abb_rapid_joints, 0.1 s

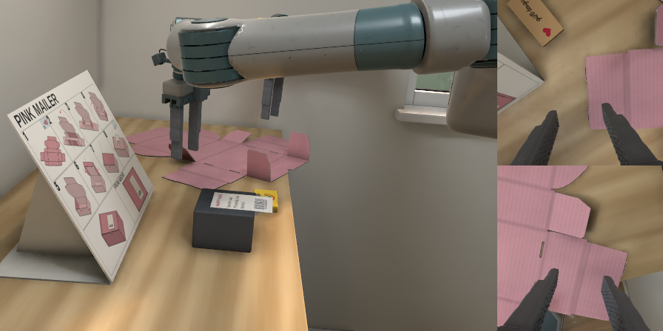R joints 69 47 -68 87 -103 93 -143, 666 -348 94, 1 4 -100, -1 -100 -4, 60. L joints 79 29 -85 87 81 -87 58, 671 135 95, 1 -5 -100, 0 -100 5, 60. Torso joints 799. Base. Camera 37 1199 475, 39 -87 -31, -90 -43 8
T_ROB_R: MoveAbsJ [69.1,46.9,-68.1,86.7,-103.2,93.0,-143.0], vmax, fine, tool0;
T_ROB_R: g_MoveTo 60.0;
T_ROB_L: MoveAbsJ [79.3,28.6,-84.7,86.8,81.2,-86.7,57.5], vmax, fine, tool0;
T_ROB_L: g_MoveTo 60.4;
Set_torso [798.7];
Set_base [0.0,0.0,0.0];

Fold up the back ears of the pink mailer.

T_ROB_R: MoveAbsJ [68.9,47.5,-68.2,86.7,-102.8,93.3,-143.6], vmax, fine, tool0;
T_ROB_L: MoveAbsJ [78.9,29.5,-84.6,87.5,81.6,-87.0,57.2], vmax, fine, tool0;
Set_base [0.2,0.0,0.0];
